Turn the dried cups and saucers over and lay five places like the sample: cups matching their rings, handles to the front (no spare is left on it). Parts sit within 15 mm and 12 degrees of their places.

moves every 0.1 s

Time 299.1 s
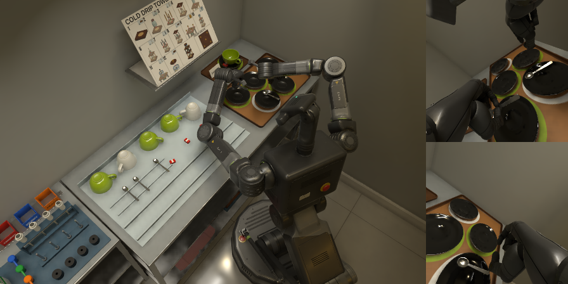C554 R587785557514598516565479573007t517531606i518563608m506543574r490540566l479539560e639727511 L540795558513598514448519416000t517463607i519448608m507457568r490459561l478460555e503780462

L508504525503502499500
L502501512
hold
hold
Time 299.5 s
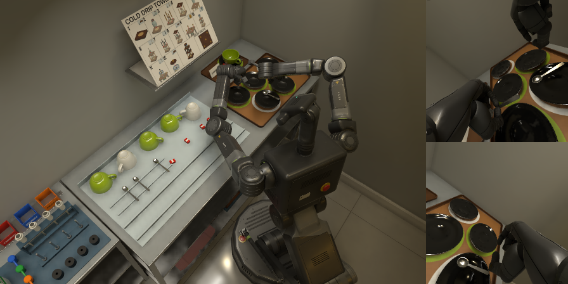C554 R587785557514598516565479573007t517531606i518563608m506543574r490540566l479539560e639727511 L543797566514598516447521418000t517463607i519448608m507457568r490459561l478460555e511777466

hold
hold
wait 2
L499498498
L498498497
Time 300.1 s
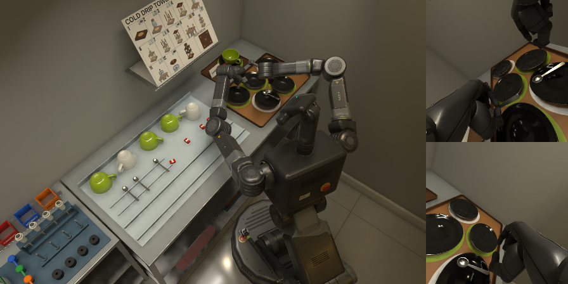C554 R587785557514598516565479573007t517531606i518563608m506543574r490540566l479539560e639727511 L542797565514598516447521418000t517463607i519448608m507457568r490459561l478460555e510777465

hold
hold
L500499499500501500500
hold
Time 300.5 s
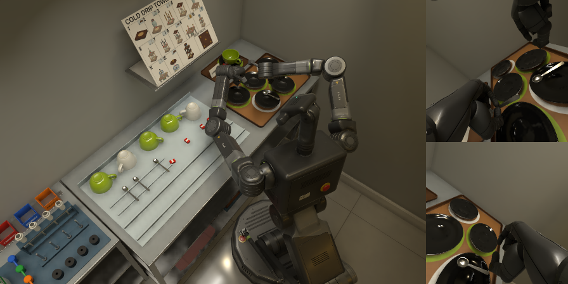C554 R587785557514598516565479573007t517531606i518563608m506543574r490540566l479539560e639727511 L542797565514598516447521418000t517463607i519448608m507457568r490459561l478460555e510777465

L501504498500499500500
L504517498500497500500
L506529498500495501500
L507532499501495501500
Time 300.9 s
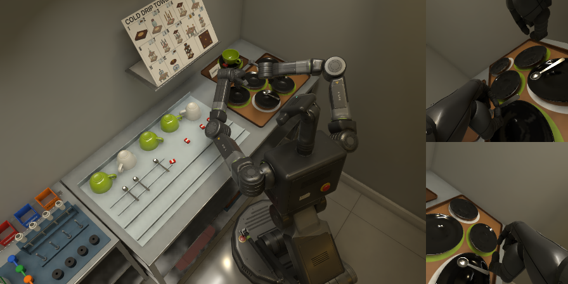C554 R587785557514598516565479573007t517531606i518563608m506543574r490540566l479539560e639727511 L543804565513598516450521416000t517463607i519448608m507457568r490459561l478460555e510782464

L506527499501495501500e499516496
L504519498
L502511498
L501506499
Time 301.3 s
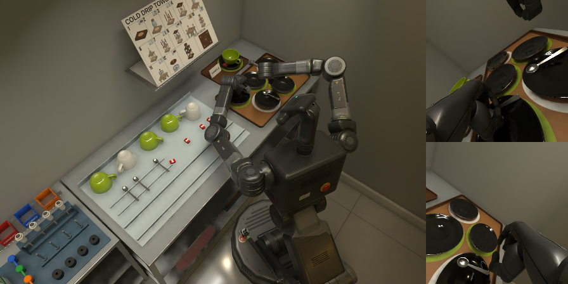C554 R587785557514598516565479573007t517531606i518563608m506543574r490540566l479539560e639727511 L545813565512598517453521414000t517463607i519448608m507457568r490459561l478460555e509787463

L500504499
L500503499
L500502498
L500501498
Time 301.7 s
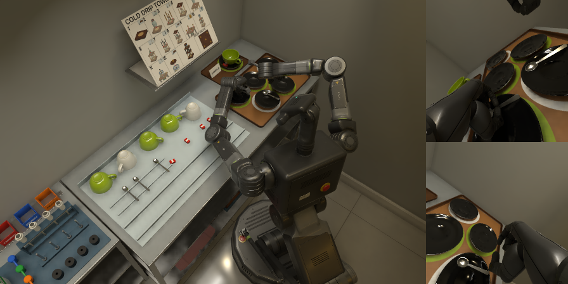C554 R587785557514598516565479573007t517531606i518563608m506543574r490540566l479539560e639727511 L545814565512598518453521414000t517463607i519448608m507457568r490459561l478460555e510788463

Lt500498499i500501500
Lt501500500i500501500
Lt500501500i500499500
Lt500502500i500498500
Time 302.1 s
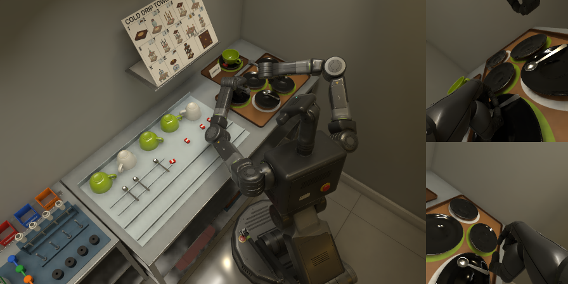C554 R587785557514598516565479573007t517531606i518563608m506543574r490540566l479539560e639727511 L545815565512598518453521414000t518464606i519448608m507457568r490459561l478460555e510788463

Lt500503500i500497500
hold
hold
Lt500499500i499497500m500500502r500500502l500500502
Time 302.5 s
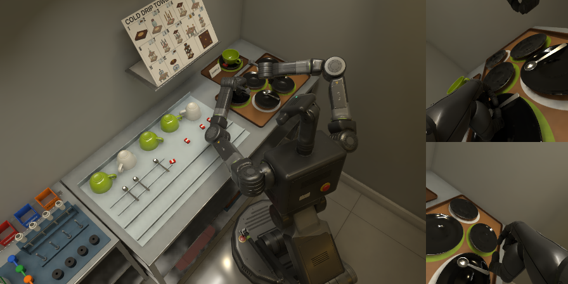C554 R587785557514598516565479573007t517531606i518563608m506543574r490540566l479539560e639727511 L545815565512598517453521414001t517466606i519445608m507457568r490459561l478460555e510788463

Lt500503500i499493500m500500504r500501503l501501503
Lm500500505
Lm500500502r500500502l501501502
Lt500501500m499500502r500500502l500500502
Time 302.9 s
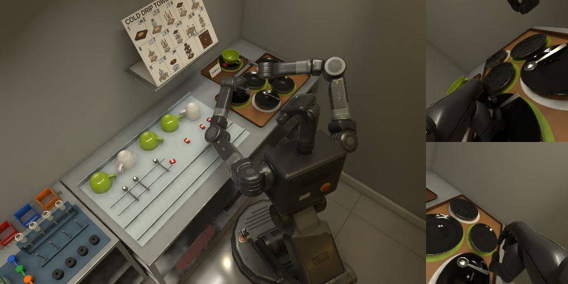C554 R587785557514598516565479573007t517531606i518563608m506543574r490540566l479539560e639727511 L545815565512598517453521414006t517469606i518438608m507457573r490460564l479461558e510788463

L500498499r500500502
L500496499
L500492499
L500487498
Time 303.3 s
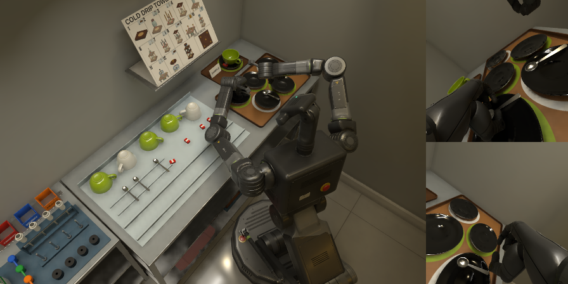C554 R587785557514598516565479573007t517531606i518563608m506543574r490540566l479539560e639727511 L545814565512598517453521414007t517469606i518438608m506457574r490460566l478461560e510787463

L500479498
L499469499
L496463495
L491466486
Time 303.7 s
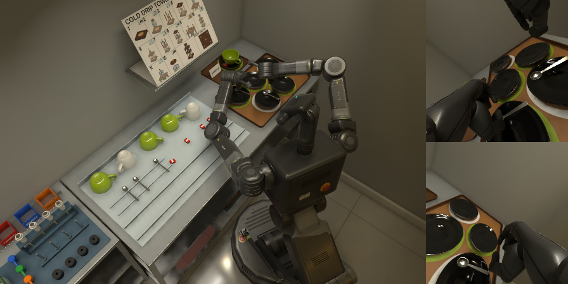C554 R587785557514598516565479573007t517531606i518563608m506543574r490540566l479539560e639727511 L545803565512598518453521414007t517469606i518438608m506457574r490460566l478461560e509782464

L482473476
L474480466
L469486459e460507473
L467489457
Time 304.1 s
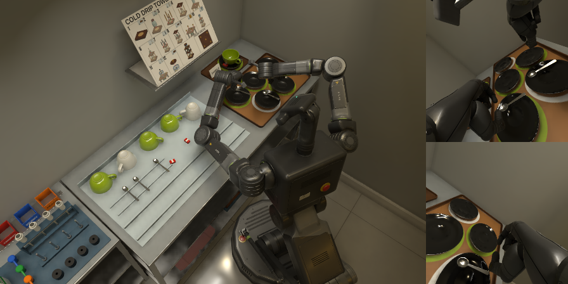C554 R587785557514598516565479573007t517531606i518563608m506543574r490540566l479539560e639727511 L535794552512598518453521414007t517469606i518438608m506457574r490460566l478461560e495783456

R492501496500502501500t500499500i499501500 L467489456
R476505490498504502500 L468489456
R462509484497506503500i500501500 L467490456
R456511482497507504500 L466489456
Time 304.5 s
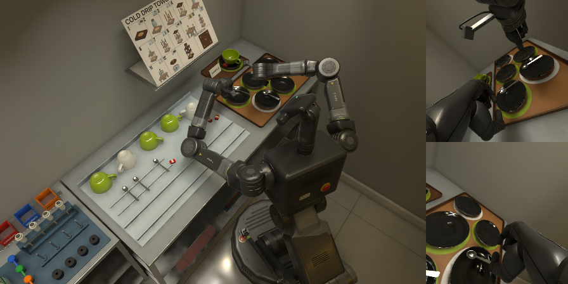C554 R578787553513598513569482570008t517530606i518564608m506543574r490540566l479539560e630729511 L522789534511598518453522414007t517469606i518438608m506457574r490460566l478461560e481786441

R456511482497507505500 L467489456
R457511482496507505500 L467488456
R459511482496507505500 L468489456
R459511482497506505500 L468489457
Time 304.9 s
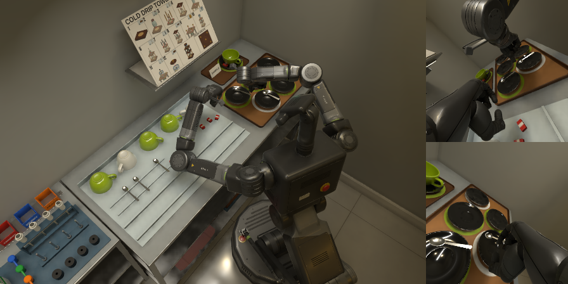C554 R560793545507600506577490563008t517530606i518564608m506543574r490540566l479539560e613735508 L508785515512598518453522414007t517469606i518438608m506457574r490460566l478461560e471786426

R458511483497506505500e459522488 L468489457
R458511483497507504500e458531487 L468488457e483493458
R464510484497506504500e462529486 L468488457
R475507488498504503500 L469488458
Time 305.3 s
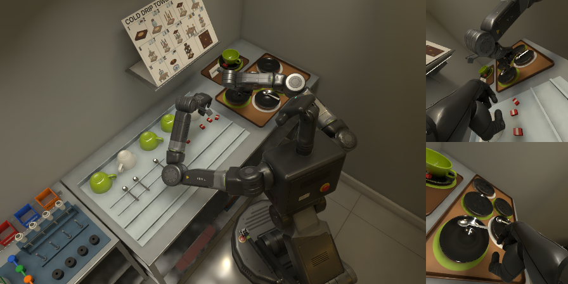C554 R542798538502600501583498556008t517530606i518564608m506543574r490540566l479539560e596746502 L494781497512598518453522414007t517469606i518438608m506457574r490460566l478461560e464784407

R486503493499503502500 L473490462
R495501497 L480492471
R500500500500500501500 L489494483
hold
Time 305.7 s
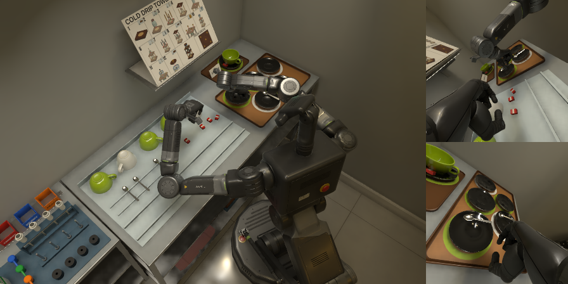C554 R537799536500600500584500554008t517530606i518564608m506543574r490540566l479539560e592748500 L485778484512598518453521414007t517469606i518438608m506457574r490460566l478461560e462782395

R502499500
L501499500
L501499499500499500500
hold
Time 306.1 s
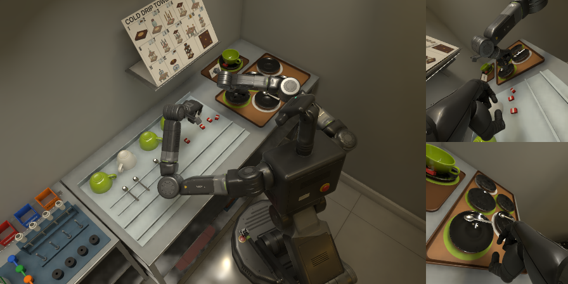C554 R537799536500600500584500554008t517530606i518564608m506543574r490540566l479539560e592748500 L485778484512598518454521414007t517469606i518438608m506457574r490460566l478461560e462781395

hold
B500501500
B498506502
B496513505
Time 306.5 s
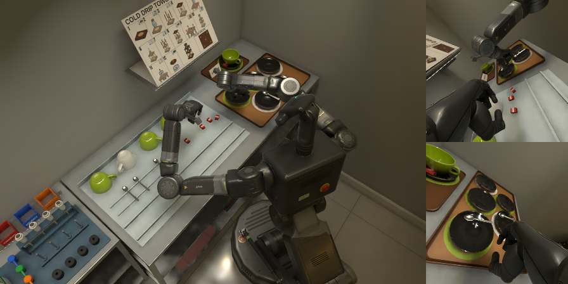C554 R537799536500600500584500554008t517530606i518564608m506543574r490540566l479539560e591748499 L485778484512598518454521414007t517469606i518438608m506457574r490460566l478461560e461782394

B493521507
B491527510
B489533512
B487540514
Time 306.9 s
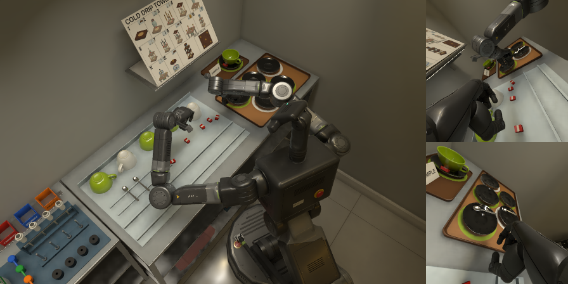C554 R524799525500600500582500557008t517530606i518564608m506543574r490540566l479539560e579747491 L473777472511598518457521412007t517469606i518438608m506457574r490460566l478461560e453781381

B485545516
B483550518
B482554520
B481557520
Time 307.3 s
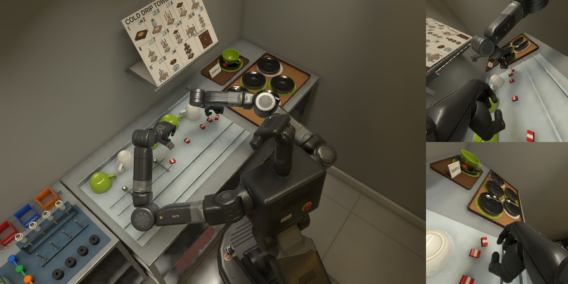C554 R501799505500600500579500561008t517530606i518564608m506543574r490540566l479539560e558747474 L454778449510598519461521410007t517469606i518438608m506457574r490460566l478461560e438781358

B480560521
B479562522
B478562523
B478563523
